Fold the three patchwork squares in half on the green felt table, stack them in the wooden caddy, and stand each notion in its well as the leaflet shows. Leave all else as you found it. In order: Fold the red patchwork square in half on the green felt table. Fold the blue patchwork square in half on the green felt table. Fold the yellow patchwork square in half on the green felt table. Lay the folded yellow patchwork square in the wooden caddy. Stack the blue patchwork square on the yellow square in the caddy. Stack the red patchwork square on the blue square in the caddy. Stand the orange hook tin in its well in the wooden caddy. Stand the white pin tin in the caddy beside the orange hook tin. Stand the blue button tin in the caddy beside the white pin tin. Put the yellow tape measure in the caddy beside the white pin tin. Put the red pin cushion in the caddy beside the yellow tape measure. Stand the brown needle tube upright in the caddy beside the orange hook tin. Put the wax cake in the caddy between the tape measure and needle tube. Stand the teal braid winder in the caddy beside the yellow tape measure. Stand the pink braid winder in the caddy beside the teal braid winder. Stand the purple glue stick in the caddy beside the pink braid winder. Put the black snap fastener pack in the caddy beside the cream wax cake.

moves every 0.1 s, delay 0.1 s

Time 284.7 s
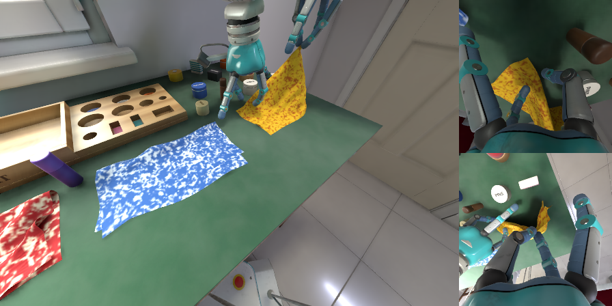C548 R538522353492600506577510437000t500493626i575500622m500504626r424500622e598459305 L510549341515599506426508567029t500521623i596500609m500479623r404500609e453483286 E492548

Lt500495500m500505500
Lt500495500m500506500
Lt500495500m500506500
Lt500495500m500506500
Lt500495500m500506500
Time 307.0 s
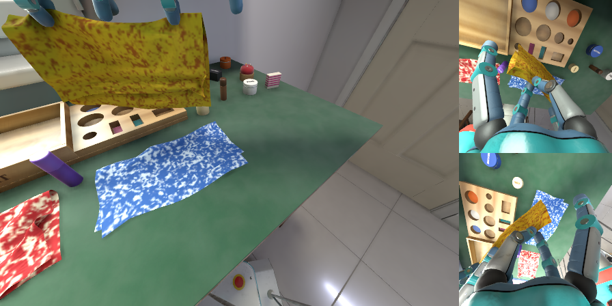C548 R480505310500600506512505401000t500493626i575500622m500504626r424500622e552445308 L442504314501600505488495599000t500501624i576500622m500490628r425500622e380459274 E492548

B500500527
R499498498 L499498498 B500501538
B500502547
R499499499 B500504555
B500506563
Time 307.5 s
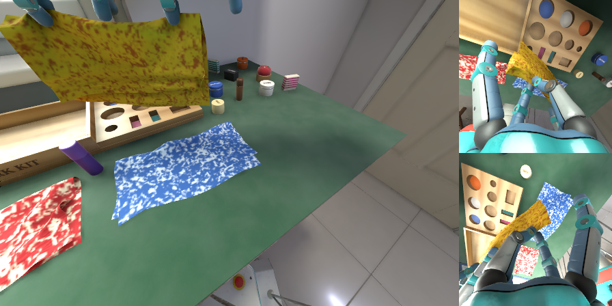C548 R480508308500600506514506401000t500493626i575500622m500504626r424500622e551448308 L441508312500600505486495599000t500501624i576500622m500490628r425500622e380463270 E492548

R499499499 L499499499 B500508568
B500510570
L500499499 B500513572
B500516572
B499519568
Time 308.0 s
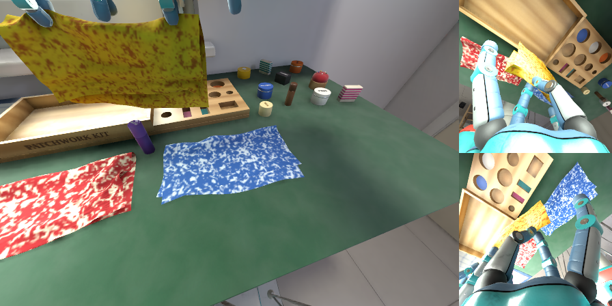C547 R481505310500600506515505401000t500493626i575500622m500504626r424500622e552445310 L442504313500600505486495599000t500501624i576500622m500490628r425500622e381460271 E492548

B498522563
B497525563
B497527562
R499499500 L499499500 B498530559
B499532554
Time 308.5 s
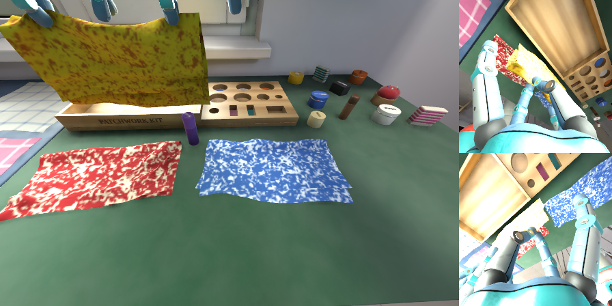C547 R481504307500600505514505401000t500493626i575500622m500504626r424500622e552444306 L442503310500600505486495599000t500501624i576500622m500490628r425500622e381458269 E492548

B500534541
B501536532
Rt500536466 B502537526
Rm500451440
R501498499 L501498499
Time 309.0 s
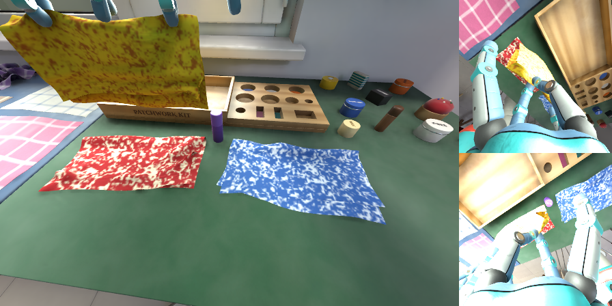C548 R483508312500600505513505401000t500498623i575500622m500505627r424500622e554448310 L445507316500600505487495599000t500501624i576500622m500490628r425500622e383462275 E492548

L502498499
hold
hold
L500499500
hold
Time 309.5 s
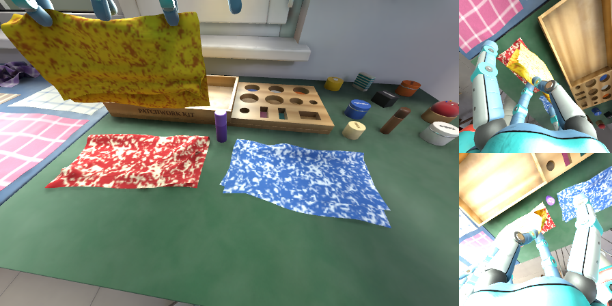C548 R484508312500600506512506401000t500498623i575500622m500505627r424500622e556448310 L445507316501600505488495599000t500501624i576500622m500490628r425500622e384462276 E492548

hold
hold
R500501501 L500501501 B500500500
R499504503 L500504504
R497505501 L498504503t500478485m500537472
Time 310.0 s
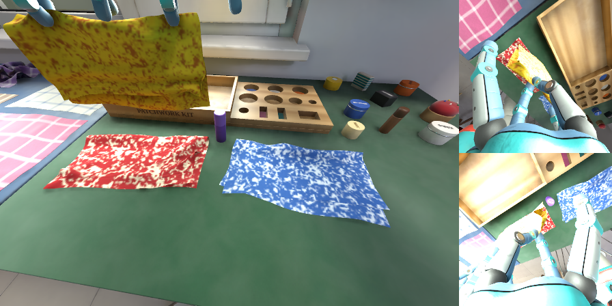C548 R484508313500600505513505401000t500498623i575500622m500505627r425500622e555448310 L445508316501600505487495599000t500501624i576500622m500490628r425500622e384463274 E492548

R501506507500501500500 L502506508500501500500t500480486m500535475
R503507509 L503508510
R500506505 L501507505
R497507504501499500500 L499507504
R497508506 L498508507501499500500
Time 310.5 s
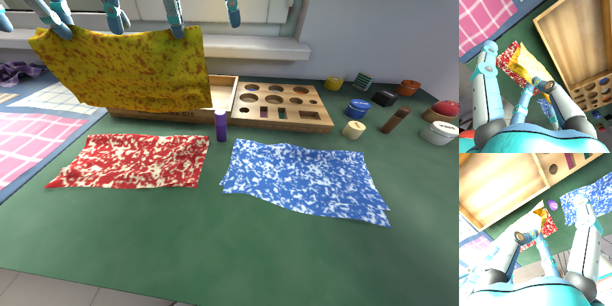C548 R484512316500600505512505401000t500498623i575500622m500505627r424500622e555450310 L446512320500600505489495599000t500501624i576500622m500490628r425500622e385465277 E492548

R500509508501500500500 L500509508502499500500
R501509507502500500500 L501509507502500500500
R502509507502500500500 L502509508502500500500
R502509508502500500500 L502509509502500500500
R502509510502500500500 L501508511
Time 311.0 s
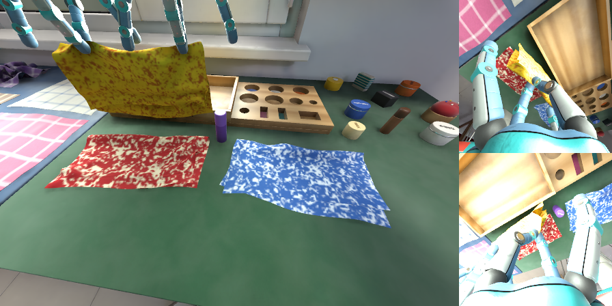C548 R483518320500600508512508401000t500498623i575500622m500505627r424500622e554454311 L446517325500600507488493599000t500501624i576500622m500490628r425500622e387468279 E492548

R501508511502500500500 L501507511502500499500
R502507512502500499500 L502507512
R502507512502500499500 L502507512502500500500
R502507512502500500500 L502507513503500500500
R502507512502500500500 L502508513
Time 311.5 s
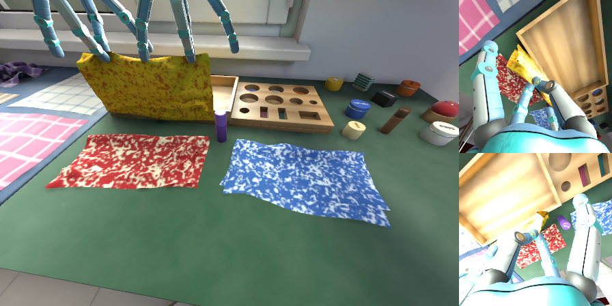C548 R484523327501599511512511401000t500498623i575500622m500505627r424500622e554457311 L447522332501599510488490599000t500501624i576500622m500490628r425500622e390471281 E492548

R502508513502500500500 L501508513502501500500
R502508512502501500500 L502508513502501500500
R502508512502501500500 L502508513502500500500
R502508512503500500500 L502508512503500499500
R502508512 L501509512
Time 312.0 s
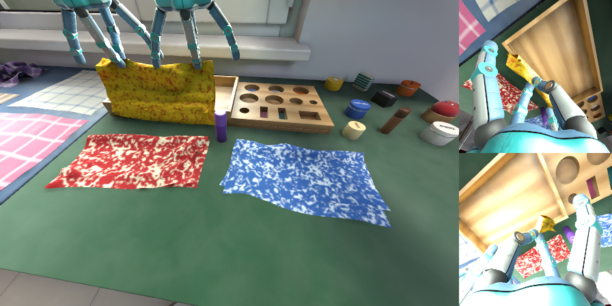C548 R485528334501599514511514402000t500498623i575500622m500505627r424500622e554460311 L448527340501599514489486598000t500501624i576500622m500490628r425500622e394473283 E492548

R501508512502500500500 L501509512502500500500
R501508512502500499500 L502508512502500500500
R502507512502500499500 L502508512503500500500
R502507512502500500500 L501507512
R502507511503500500500 L502507512502500500500
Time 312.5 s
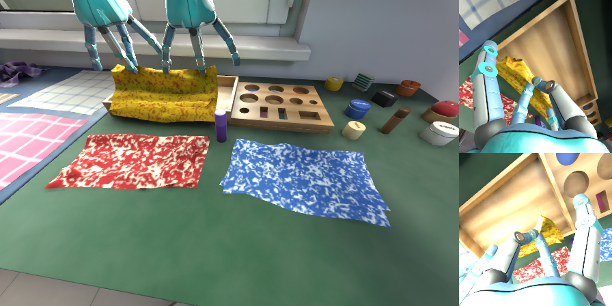C548 R486534341502598518512517402000t500498623i575500622m500505627r424500622e552463311 L449533347502598518489482598000t500501624i576500622m500490628r425500622e397477285 E492548

R502506511 L502507512
R502506511502500500500 L502507512502500500500
R502506511502500500500 L501506512503500500500
R501505511502500500500 L502505511
R501504510502500500500 L501505510502500499500
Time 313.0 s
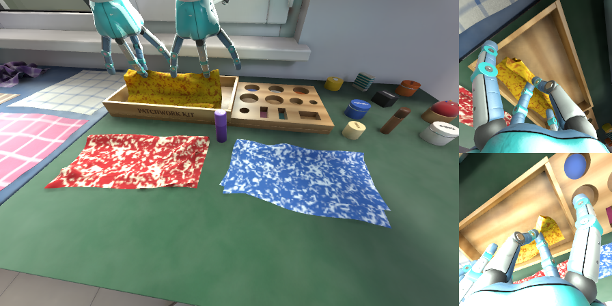C548 R487538348502598521512521403000t500498623i575500622m500505627r424500622e551466311 L449538354502598521489479597000t500501624i576500622m500490628r425500622e402479287 E492548

R502503510502500500500 L502504510
R502503510 L501503509502500500500
R501503509502500500500 L502502509
R501502508t500534467 L501503509
R501501508 L501502508
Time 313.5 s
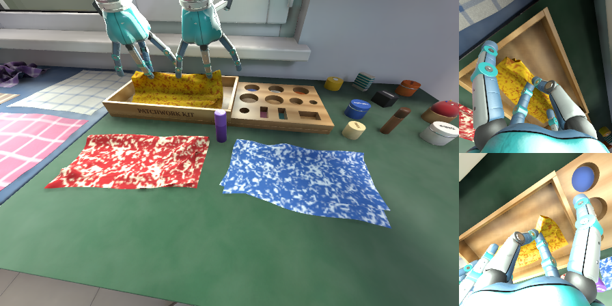C548 R488541354502597524511524404000t500498623i575500622m500505627r424500622e549469310 L450540360503597524489477597000t500501624i576500622m500490628r425500622e407481288 E492548

R501501507 L501501508
R501501506 L501500507
hold
L500499500
R500498499500500500500
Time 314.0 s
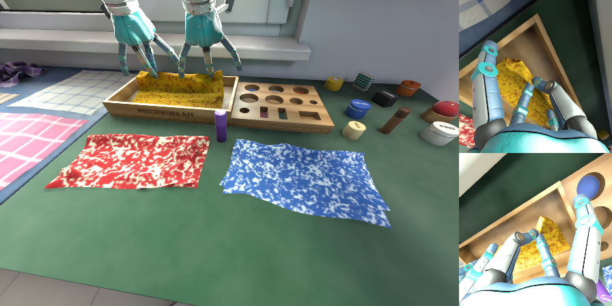C548 R488543358502597524511524404000t500498623i575500622m500505627r424500622e547471310 L451542364503597524489477597000t500501624i576500622m500490628r425500622e412481290 E492548

hold
hold
hold
hold
hold
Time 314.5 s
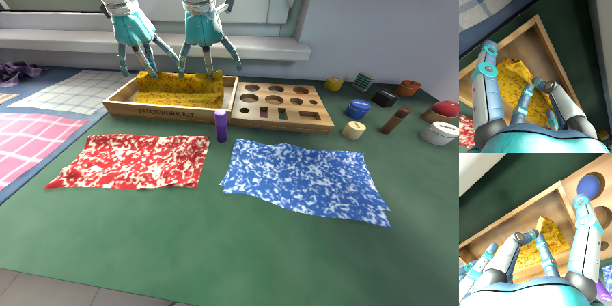C548 R488542358502597524511524404000t500498623i575500622m500505627r424500622e547471310 L451542364503597524489476597000t500501624i576500622m500490628r425500622e411481289 E492548

hold
hold
hold
Li498500501r502500501
Li495500501r506500501
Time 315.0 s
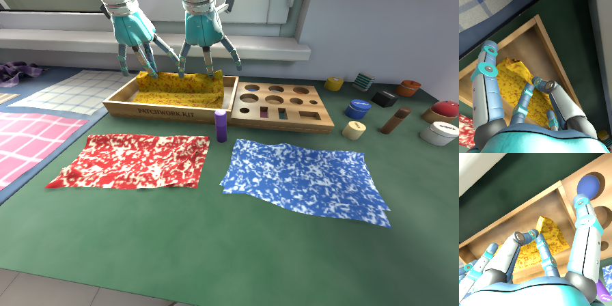C548 R488542358502597524511524404000t500498623i575500622m500505627r424500622e547471310 L451542364503597524489476597000t500501624i576500622m500490628r425500622e411481290 E492548

Li480500506r521500506
Li478500506r522500506
Li478500504r522500504
Li484500502r517500501
Li489500500r512500500
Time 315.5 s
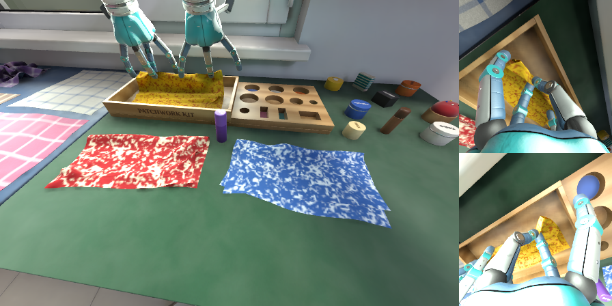C548 R488542358502597524511524404000t500498623i575500622m500505627r424500622e547471310 L450542364503597524489476597000t500501624i555500628m500490628r446500628e411481290 E492548

Li491500499r510500499
Li493500498r508500498
Lt500480486i493500498r507500498
Li493500498r506500497
Li493500497r506500497
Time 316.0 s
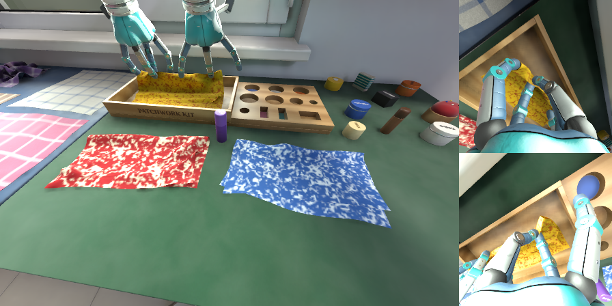C548 R488542358502597524511524404000t500498623i575500622m500505627r424500622e547471310 L451542364503597524489476597000t500502624i540500627m500490628r462500626e411481290 E492548

Li493500497
hold
hold
Lr501500500
hold
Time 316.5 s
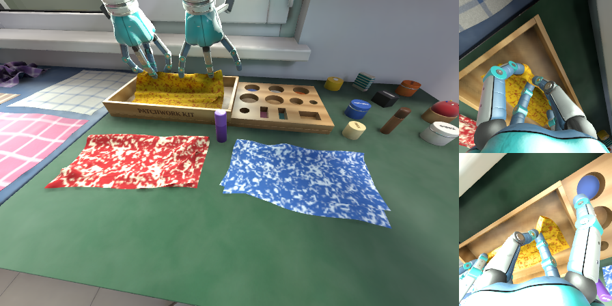C548 R488542358502597524511524404000t500498623i575500622m500505627r424500622e547471310 L451542364503597524489476597000t500501625i532500623m500490628r468500623e411481290 E492548

hold
hold
Ri493500501r505500501
Ri482500505r516500505
Ri478500506r522500506
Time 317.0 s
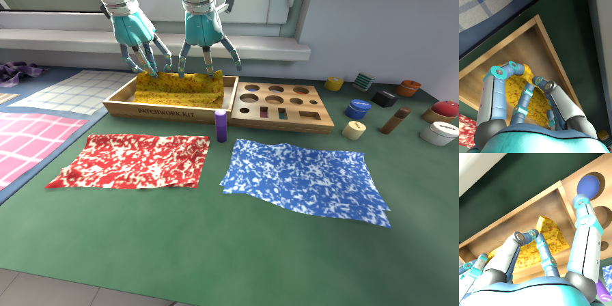C548 R488542358502597524511524404000t500498623i574500622m500505627r426500622e547471310 L451542364503597524489476597000t500501625i532500623m500490628r469500623e411481290 E492548

Ri478500504r522500505
Ri480500502r519500502
Ri485500500r514500500
Ri488500499r510500499
Ri491500498r509500498
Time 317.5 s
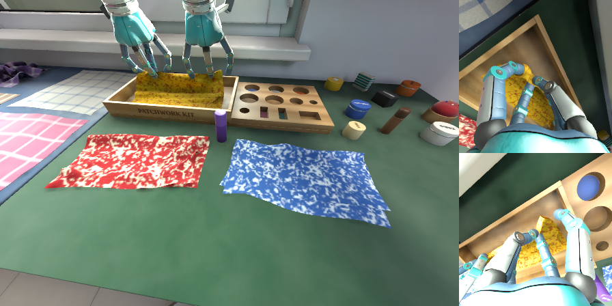C548 R488542358502597524511524404000t500498623i544500627m500505627r453500628e547471310 L451542364503597524489476597000t500501625i532500623m500490628r469500623e411481290 E492548

Ri493500497r508500498
Ri494500497r507500497
Ri495500498r507500497
hold
hold
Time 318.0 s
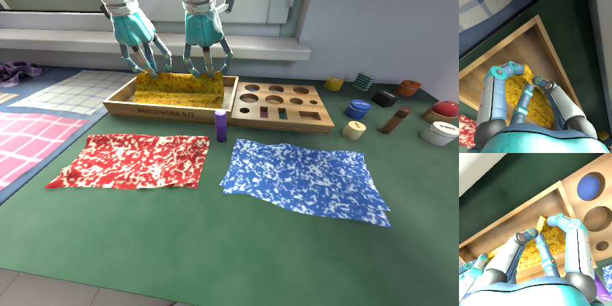C548 R488542358502597524511524404000t500498624i533500624m500506627r466500624e547471310 L451542364503597524489476597000t500501625i532500623m500490628r469500623e411481289 E492548

R500499500 L501499501
R500501502 L501501502501500500500
R501503503501500499500 L502502503
R501504503 L502504503501500500500
R501504503502500500500 L502504503502500500500
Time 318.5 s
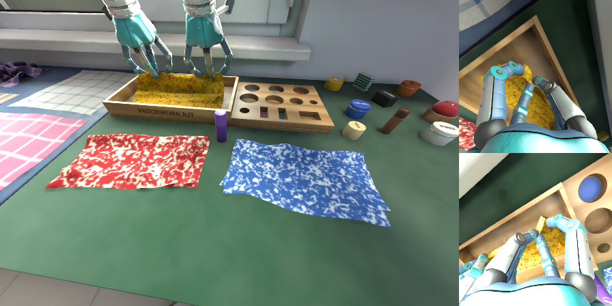C548 R488544359503597525511524404000t500498624i531500624m500506627r468500623e546472309 L451543365503597525489476596000t500501625i532500623m500490628r469500623e413482290 E492548

R501505503 L501505503502500500500
R501506502501500500500 L501505502
R501506502502500499500 L502506502501500499500
R501505502 L502506502502500499500
R501504501 L501505501502500500500
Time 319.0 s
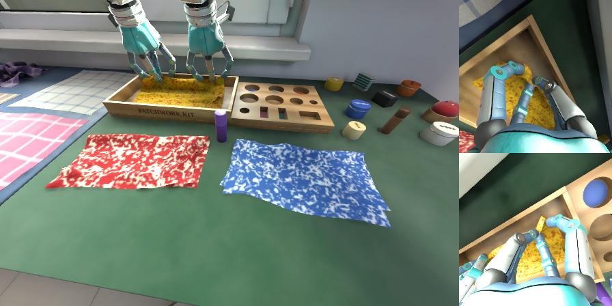C548 R489547361504596527511527404000t500498624i531500624m500506627r468500623e545474309 L452547367503596527489474596000t500501624i532500623m500490628r469500623e415484290 E492548

R501504500501500500500 L500504500
R501503500 L501502500501500500500
R500501500501500500500
L500499499
hold
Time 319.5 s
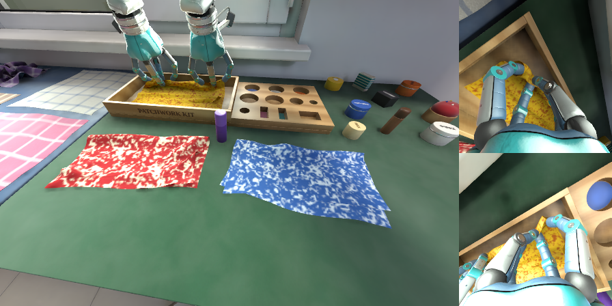C548 R489550361504596529511528405000t500498624i531500624m500506627r468500623e544476308 L452549368503596529489472595000t500501624i532500623m500490628r469500623e415485290 E492548

hold
Li511500500m500520489
Li517500500m500491501
Li517500500m500491501
Lm500491501
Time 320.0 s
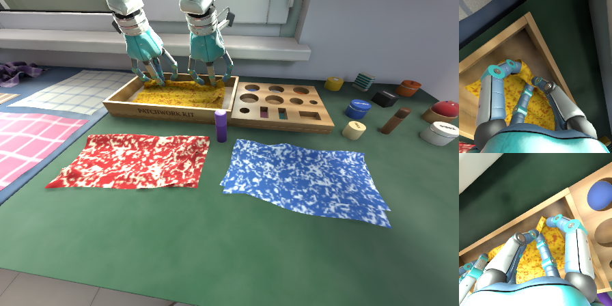C548 R489550361504596529511528405000t500498624i531500624m500506627r468500623e544476308 L452549368503596529489472595000t500497622i539500624m500486629r469500623e415485290 E492548

Lm500491499
Lm500491499
Lm500491499
Lm500491498
Lm500492498
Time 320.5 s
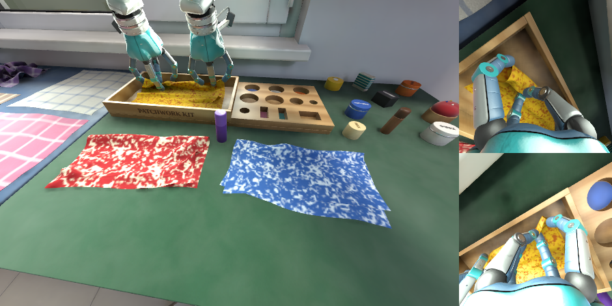C548 R489550361504596529511528405000t500498624i531500624m500506627r468500623e544476308 L452549368503596529489472595000t500482611i549500623m500471629r469500623e415485290 E492548

Lm500495498
Lm500500497
Lm500503497
Rm500458460 Lm500505497
Rm500487492
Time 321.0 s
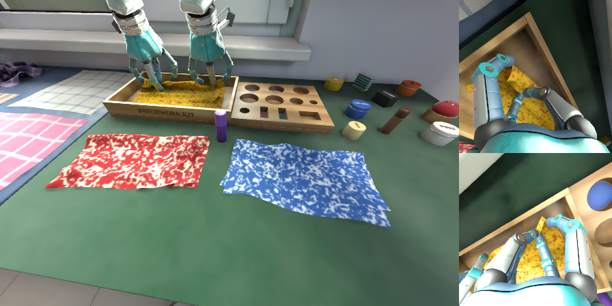C548 R489550362504596529511528405000t500498624i531500624m500506627r468500623e544476308 L452549368503596529489472595001t500482611i550500623m500467625r469500623e415485290 E492548

Rm500509501
Rm500509502
Rm500509500
Rm500509499
Rm500509499
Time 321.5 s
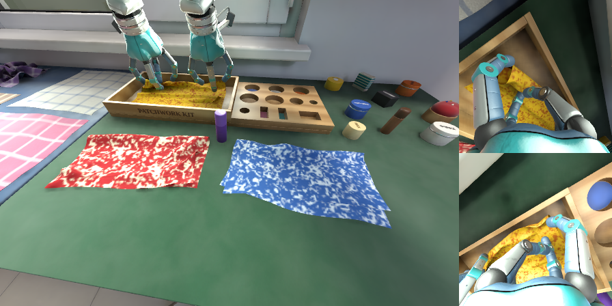C548 R489550361504596529511528405000t500524603i531500624m500526631r468500623e544476308 L452549368503596529489472595000t500482611i550500623m500470623r469500623e415485290 E492548

Rm500509499
Rm500509498
Rt500501497m500506498
Rm500502498
Rm500498498
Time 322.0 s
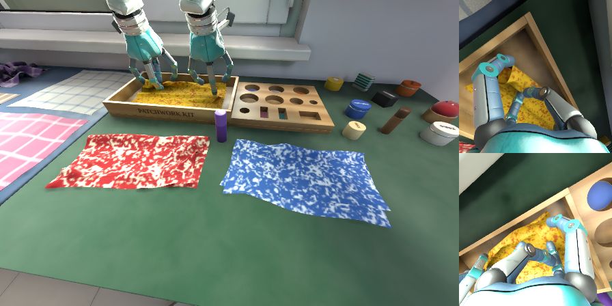C548 R489550362504596529511528405000t500532590i531500624m500538629r468500623e544476308 L452549368503596529489472595000t500482611i550500623m500470623r469500623e415485290 E492548

Rm500496497
R500498499m500495497
R501494499m500494497 L500495500
R501490500 L499490501
R500486501 L499486502
R500484500 L499484501
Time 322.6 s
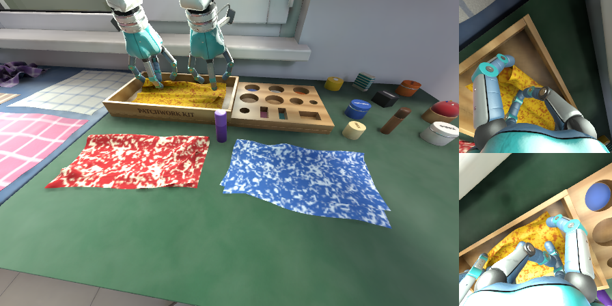C548 R489548362504596529511528405000t500532590i531500624m500531624r468500623e545474309 L452547368503596529489472595000t500482611i550500623m500470623r469500623e415484290 E492548

R500481497499500500500 L498482498
R501480495498500500500 L498480495499500500500
R501480490498500500500 L498480490497500500500
R501481486497500501500 L498480486496500501500
R502482484496500501500 L499481485496500501500
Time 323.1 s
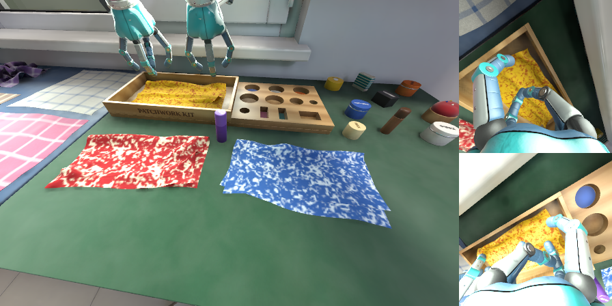C548 R489539360504596527512526404000t500532590i531500624m500530624r468500623e548468310 L451538367503596527488473596000t500481611i550500623m500470623r469500623e412480290 E492548

R502484484496500501500 L500483484496500500500
R502486483496500500500 L499486483496500500500
R502487483496500500500 L500488483496500501500
R502490483496500501500 L500489484496500501500
R503492485496500501500 L501491485496500500500
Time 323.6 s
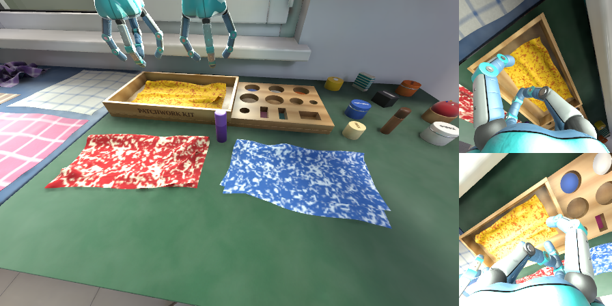C548 R490531351503598520511520403000t500532590i531500624m500530624r468500623e553463312 L450531358502598520489480597000t500481611i550500623m500470623r469500623e406475289 E492548

R502493487496500500500 L500493487496500500500
R501495490496500500500 L500495490497500500500
R501497494 L500496494
L501498497499500500500
hold
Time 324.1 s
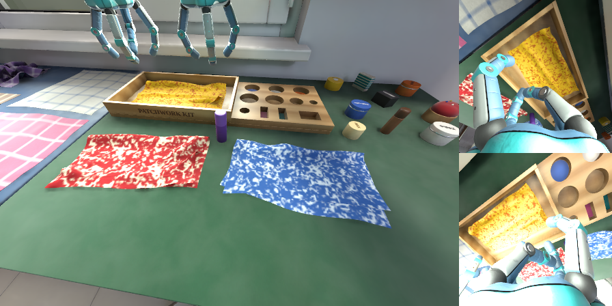C548 R491528345502599514511514402000t500532590i531500624m500530624r468500623e556461312 L450528352502599515489486598000t500481611i550500623m500470623r469500623e404474288 E492548

hold
R499501501502500500500 L499498497
R498504504504500500500 L499497495
R497507507505500500500 L497497493499500500500
R497508509505500499500 L497498491
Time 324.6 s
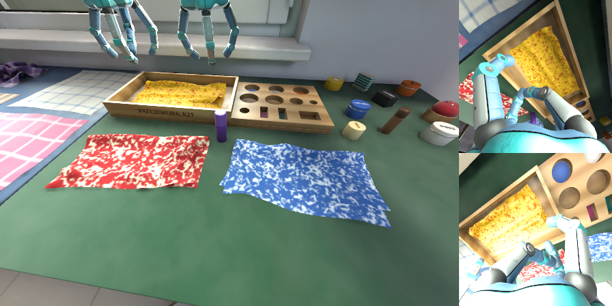C548 R491529346502599516511516402000t500532590i531500624m500530624r468500623e556461312 L450528351502599514489486598000t500481611i550500623m500470623r469500623e403474288 E492548

R497510510506500499500 L497498489499500501500
R496512509506500500500 L496497488498500501500
R497513507506500500500 L496496487
R498514505506500499500 L496496487499500500500
R499515502505500499500 L495497486499500500500
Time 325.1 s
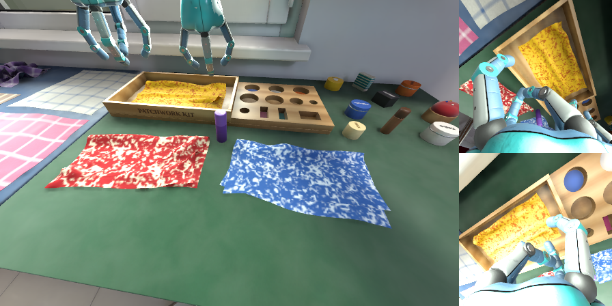C548 R489536352503596526511526404000t500532590i531500624m500530624r468500623e552465311 L448527346501599511489489599000t500481611i550500623m500470623r469500623e399473286 E492548

R499515501505500500500 L496497486498500500500
R500515499504500500500 L496496487
R500515498503500500500 L496496488499500500500
R500514497 L496497489499500500500
R500512496 L497497490
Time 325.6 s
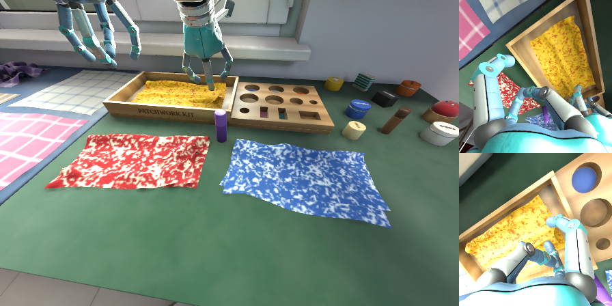C548 R488545352504594534511533406000t500532590i531500624m500530624r468500623e550470311 L446526339501600509489491599000t500481611i550500623m500470623r469500623e393472283 E492548

R501509496 L498498492499500501500
R501507497 L498498494
R500503498 L500498496499500500500
L500498498
hold
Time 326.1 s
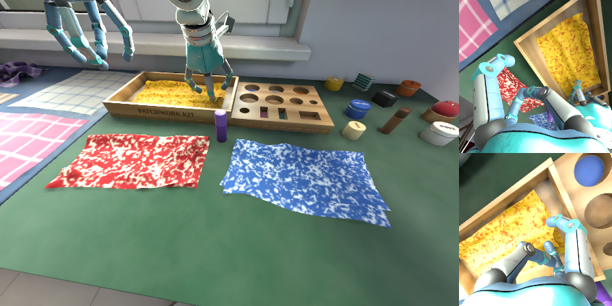C548 R489551351503594534511533406000t500532590i531500624m500530624r468500623e550473310 L445525335500600507489493599000t500481611i550500623m500470623r469500623e391472282 E492548

hold
R500499499
hold
R501500499
R501500500
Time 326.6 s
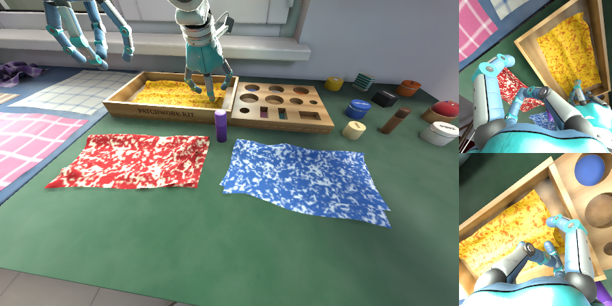C548 R488551351503594534511533406000t500532590i531500624m500530624r468500623e550473310 L445525335500600507489493599000t500481611i550500623m500470623r469500623e391472282 E492548

hold
hold
hold
R500499498
R500499497
